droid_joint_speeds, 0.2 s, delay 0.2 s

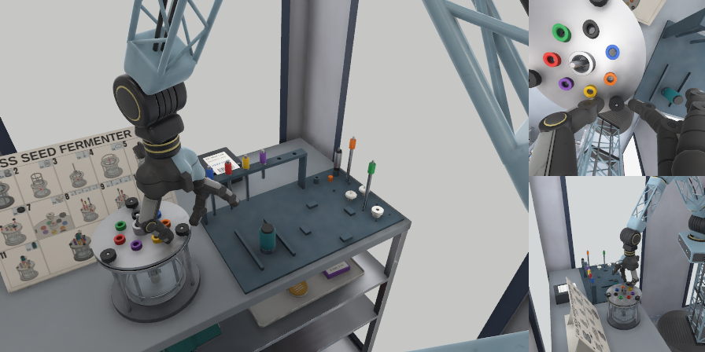R joints -35 34 4 111 -6 35 97, 553 370 197, 2 -2 -100, 58 -81 3, 40, tips 0 -34 175, 30 115 165, 0 30 178, -30 116 164. Torso joints 647. Camera 2 285 690, 81 -12 -58, -16 -99 -1

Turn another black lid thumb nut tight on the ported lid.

[0.30, 0.02, 0.36, 0.02, -0.34, -0.01, -1.22, 0.73, 0.000, 0.019, -0.001, 0.000, 0.000, 0.000, 0.000, 0.000, 0.000, 0.000, 0.009, -0.007, 0.000]
